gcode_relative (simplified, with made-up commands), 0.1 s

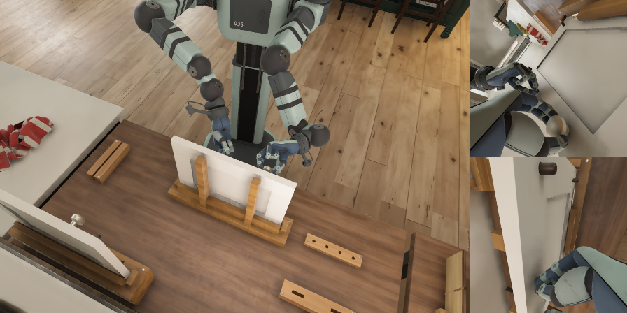R 645 62 294, 82 57 -1, -1 0 -100, 0, tips 11 34 104, 19 39 104, 5 41 105, -9 35 51. L 656 186 288, 98 -18 0, 18 98 2, 24, tips 13 -21 104, 20 -58 105, 5 -57 105, -8 -36 46. Base. Camera 1141 186 1007, -57 -12 -81, -25 97 4

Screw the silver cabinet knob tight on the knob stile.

T2 G91 G1 X0.0 Y0.4 Z-0.1 A-0.2 B0.0 C-0.1 S9.8
T2 M100 (thumb) -0.6 9.0 2.9
T2 M100 (index) 0.6 -4.7 1.7
T2 M100 (middle) 0.1 -4.7 2.0
